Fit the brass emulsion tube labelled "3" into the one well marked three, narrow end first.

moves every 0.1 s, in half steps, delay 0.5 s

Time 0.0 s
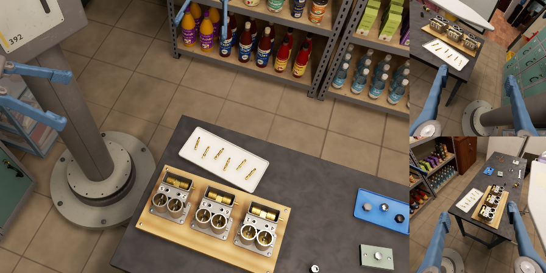C560 R433664364584554502515481403124e326673315 L499702449473545415405473516124e464719550

hold
L504506486500502496500
L512512467503506488491
L524524438507510479500
L535534414514514469483
L539542396518516466500
L542544388523518465481e611428449
L542544390524516467500e609428433
L543544397526514469500e601440418
L543542401526514471483e586470392
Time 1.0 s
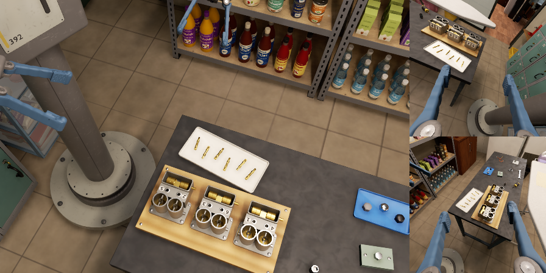C560 R433664364584554502515481403124e326673315 L502705440473550418404482521100e472715547

L543542397528516471500e577488368
L542544390530518471481e571492350
L542544386532518472500e564480343
L544544387534518472481e554470339
L544542387536518472500e545462336
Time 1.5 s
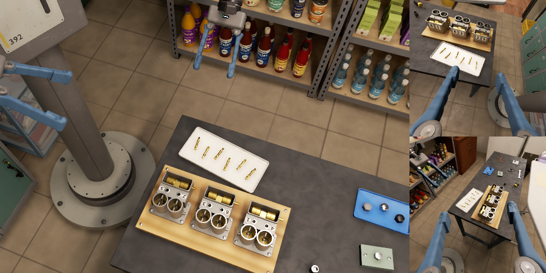C560 R433664364584555502515481403124e326673315 L511714418477569432405499531065e494702533

L544544387537518474485
L542546388537518476500
L542550390537518478500
L542558392537520478500
L539568398539520479500
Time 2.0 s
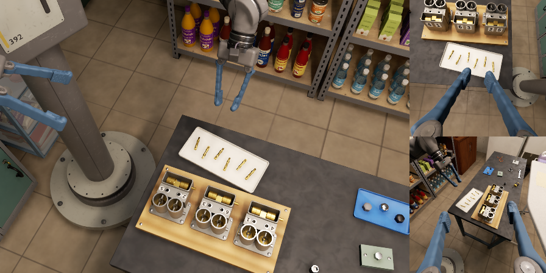C560 R433664364584555502515481403124e326673315 L520724395483586452411507545029e507698501

L536580408539520481500e452444319
L529588427536518482500e436452331
L522586450530514486500e434470363
L514578471520510488500
L506564487511506491500
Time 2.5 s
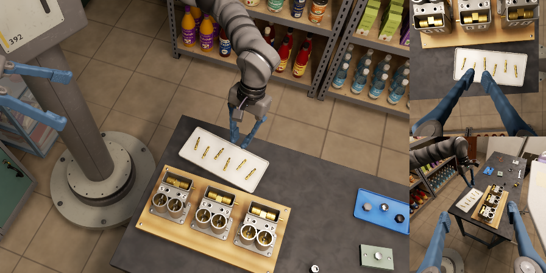C560 R433664364584555502515481403124e326673315 L528735373491597479420506559015e508686464

L501548494
L499528496
L500512498
hold
hold
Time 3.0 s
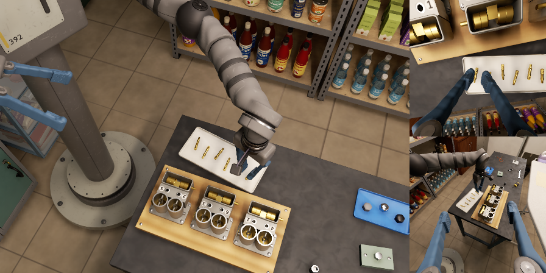C560 R433664364584554502515481403124e326673315 L533752363499600500426499567015e495680437

hold
L498508500500500500495
L498514500
L498522500
L500526500
L500526500
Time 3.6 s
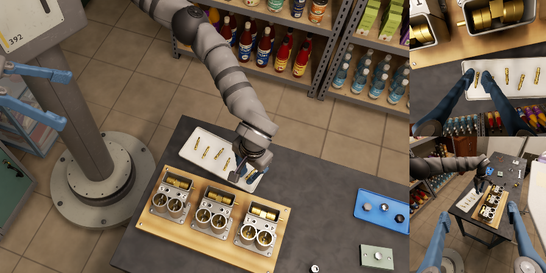C560 R433664364584554502515481403124e325673315 L533755363500600500426500568015e494682436

L500522500
L500516500
hold
L500512500
L500512500500500500496
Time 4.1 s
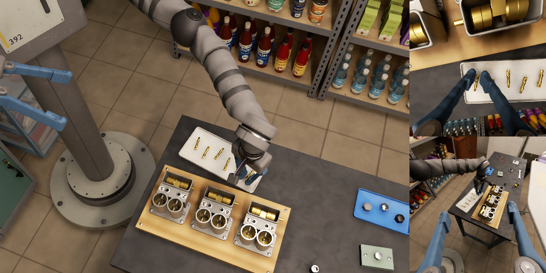C560 R433664364584554502515481403124e326673315 L533759363500600500426500568010e493684435

hold
hold
hold
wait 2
L500510502
L500504502
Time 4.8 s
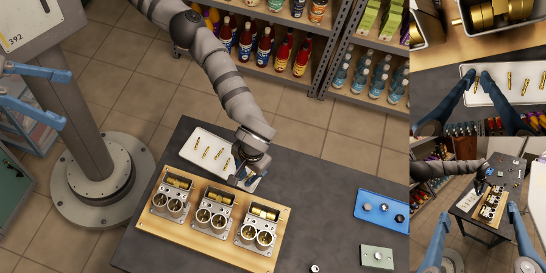C560 R433664364584554502515481403124e326673315 L533760362500600500426500568007e492684435

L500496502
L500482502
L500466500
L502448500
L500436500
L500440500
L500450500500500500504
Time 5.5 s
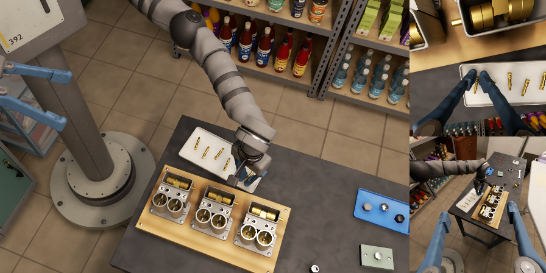C560 R433664364584554502515481403124e325673315 L532760363500600500426500568006e493684435

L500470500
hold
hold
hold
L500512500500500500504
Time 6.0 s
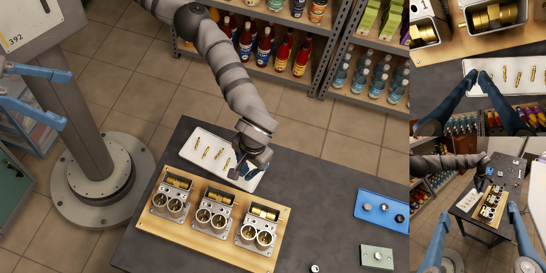C560 R433664364584554502515481403124e326673315 L533749363500600500426500568003e496679438

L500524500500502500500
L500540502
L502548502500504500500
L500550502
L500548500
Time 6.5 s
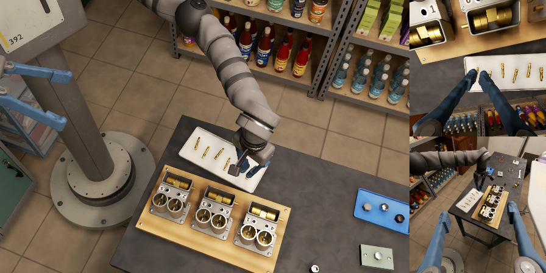C560 R433664364584554502515481403124e326673315 L533747363500600500426500568009e497678438

L500538500500502500500
L502530500
L500522500
L500518500
L500512500
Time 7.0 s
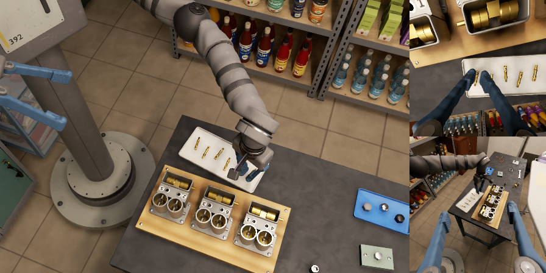C560 R433664364584554502515481403124e326673315 L533755363500600500428500569010e495682437

hold
hold
L500510500500500500497
hold
hold
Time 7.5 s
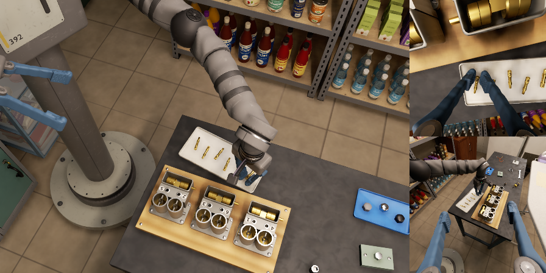C560 R433664364584554502515481403124e326673315 L533760363500600500428500570010e493684435

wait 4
L500510502500500500496
hold
hold
L500508502500500500509
hold
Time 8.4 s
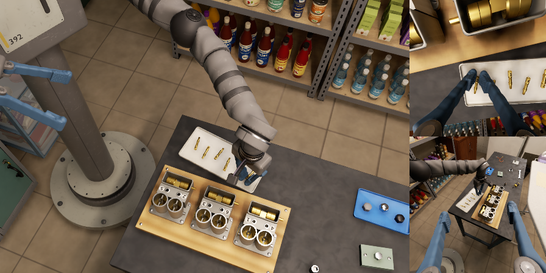C560 R433664364584554502515481403124e326673315 L533760363500600500428500570006e493684435

hold
hold
hold
hold
hold
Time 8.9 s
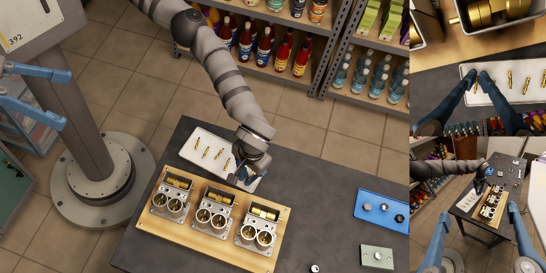C560 R433664364584554502515481403124e325673315 L533760363500600500428500570006e493684436

L500506502
L500502502
L500498502
L500492502
L500484502
L500472500
L502460500
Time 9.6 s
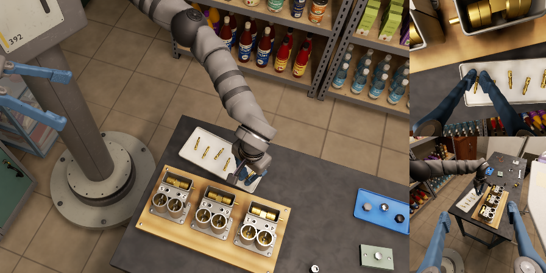C560 R433664364584554502515481403124e326673315 L533760363500600500428501570006e494684436

L500452500
L500448500
L500450500
L500460500
L500472500
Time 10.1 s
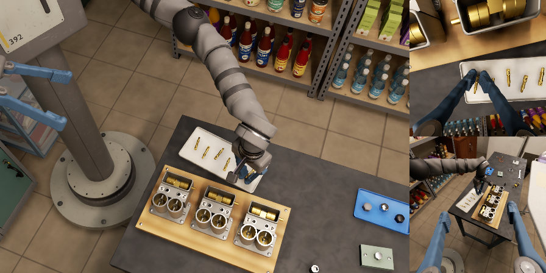C560 R433664364584554502515481403124e326673315 L533757363500600500428501570006e495682437

L500484500
hold
hold
hold
L496492498493498505500
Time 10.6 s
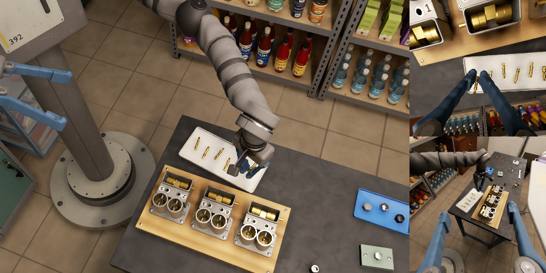C560 R433664364584554502515481403124e325673315 L533747363500600500428500570006e497677439

L495482493485496510500
L489468491474494517500
L486460486465492522500
L484452484461490525500e532530568
L484450482458490527500
L482450482458490527500
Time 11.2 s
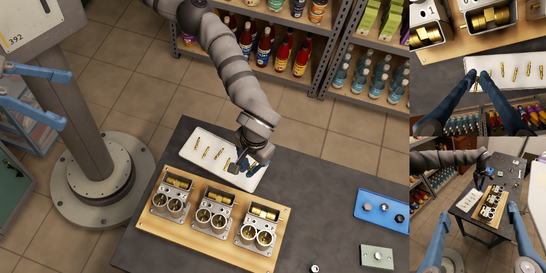C560 R433664364584554502515481403124e326673315 L533745363498600497428501569006e498677440

L480452479458492527500
L477454477458490527500
L473456472458490527500
L469462470458490527500
L468468468458490527500
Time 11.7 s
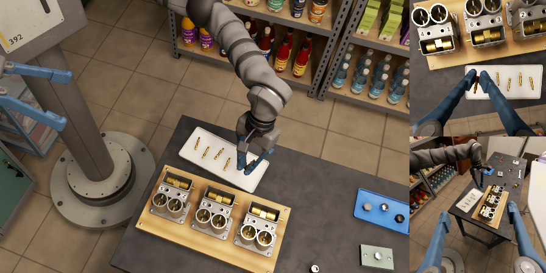C560 R433664364584554502515481403124e325673315 L529736359483594470423506563006e504682453

L464476465458490527500
L462480463456490527500
L460484463456490527500
L460490463456490527500
L460492463458490527500e453586508
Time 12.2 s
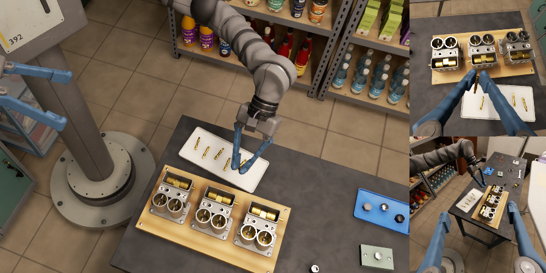C560 R433664364584554502515481403124e325673315 L523728354469577444417508556006e505692463

L460494463458490527500e445586501
L460496463459490525500e438586494
L462502463459490525500e433582492
L466512466457490525500
L469520470458490527500
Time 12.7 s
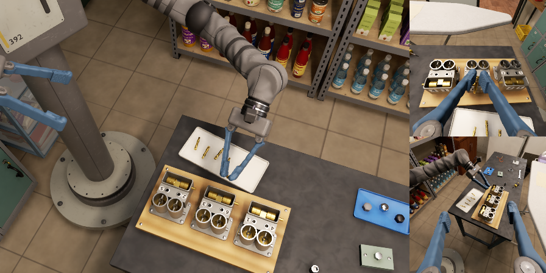C560 R433664364584554502515481403124e325673315 L515724346462550422412507547006e499708468

L478528479463490524500
L486530486469492520500
L493534493480494512500
L497534496
L498526498496498501500
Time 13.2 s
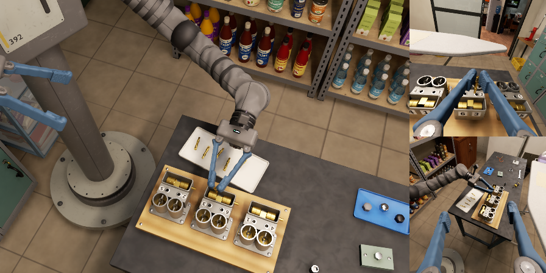C560 R433664364584554502515481403124e326673315 L508725339461517409408503540006e486725466

hold
hold
hold
L500506500
L500510500
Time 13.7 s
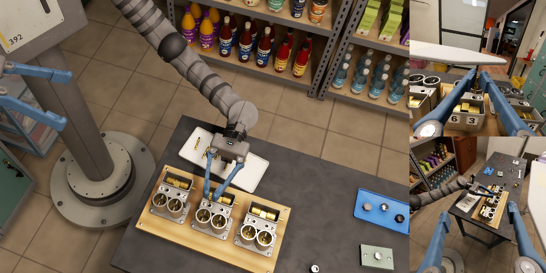C560 R433664364584554502515481403124e326673315 L506732337464501407407500536006e477731463

L500514500
L500514500
L500514500
L500514500
L500512500
L500510500
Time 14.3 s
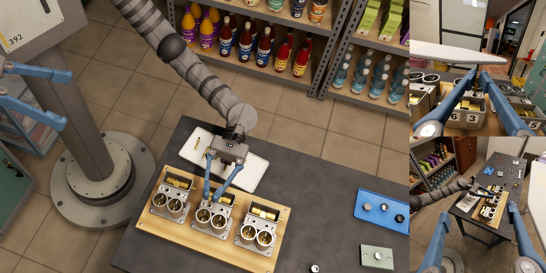C560 R433664364584554502515481403124e326673315 L506733337464500407407500536006e477731463

hold
hold
hold
L500502500
hold
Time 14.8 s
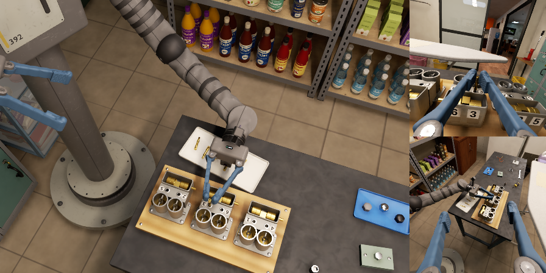C560 R433664364584554502515481403124e326673315 L506736337464500407407500536006e476732462

L500504502
hold
hold
L500502500
hold
L500504500
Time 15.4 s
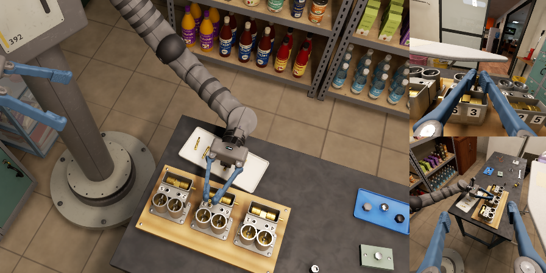C560 R433664364584554502515481403124e326673315 L506737337464500407407500536006e476732462

L500504500
L500504500
L500504500
L500506500
L500508500
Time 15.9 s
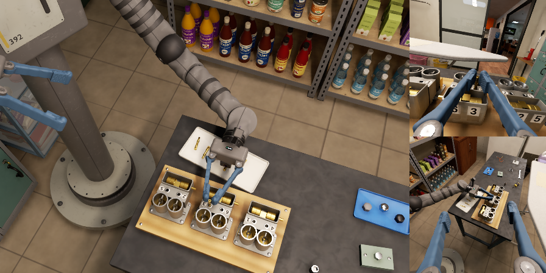C560 R433664364584554502515481403124e326673315 L506737337464500407407500536006e476732462

L500510500
L500510500
L500508500
hold
hold
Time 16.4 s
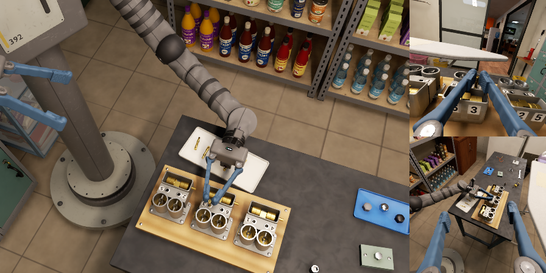C560 R433664364584554502515481403124e326673315 L506738337464500407407500536006e476732462

hold
L500500500500500500510
L500500500500500500509
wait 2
L500498500
L500484502502500498500
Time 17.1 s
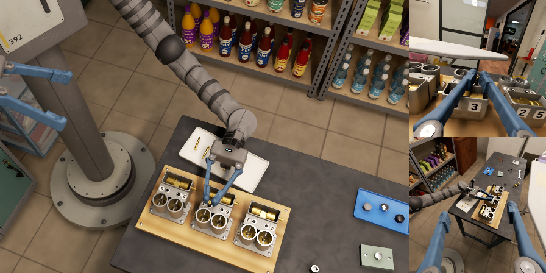C560 R433664364584554502515481403124e326673315 L506740337464500407407500536006e476732462

L503466506506500497516
L507438521519500492500
L515416538530500490535e553474557
L521402555538500487500
L522404563540500487529
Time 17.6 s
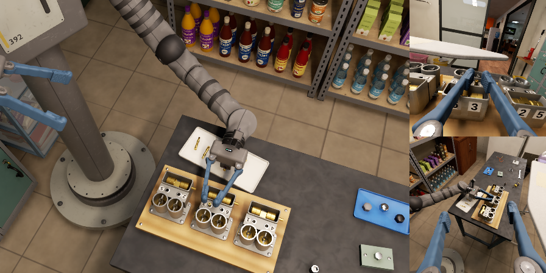C560 R433664364584554502515481403124e326673315 L506740337464500407407500536015e476732462

L523420559536500488500
L518440549527500491500
L510464530517502494500
L504482515
hold
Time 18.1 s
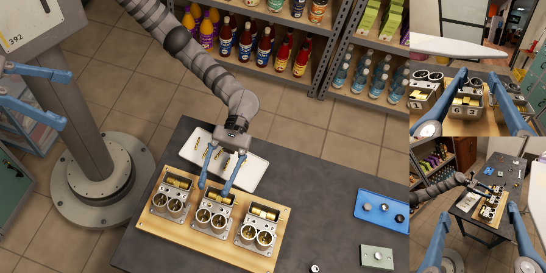C560 R433664364584554502515481403124e325673315 L508725343465518408407500536056e487726473

hold
hold
hold
L500500500
hold
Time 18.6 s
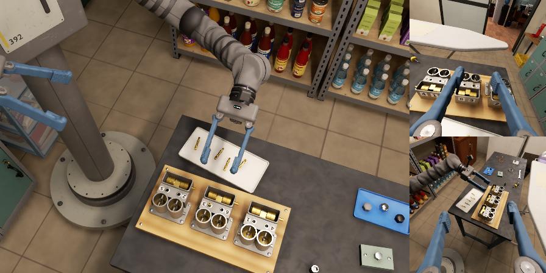C560 R433664364584554502515481403124e325673315 L511715351467534412407500536060e495718478

hold
hold
hold
hold
hold
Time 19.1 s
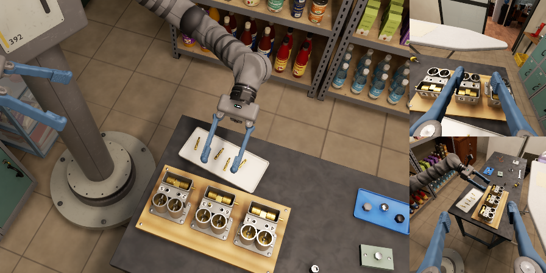C560 R433664364584554502515481403124e326673315 L511715351466534412407500536060e495718478

hold
hold
hold
hold
hold
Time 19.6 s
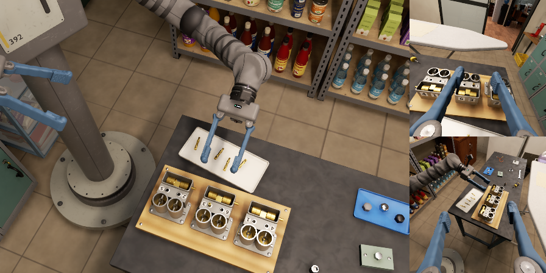C560 R433664364584554502515481403124e326673315 L511715351466534412407500536060e495718478

done
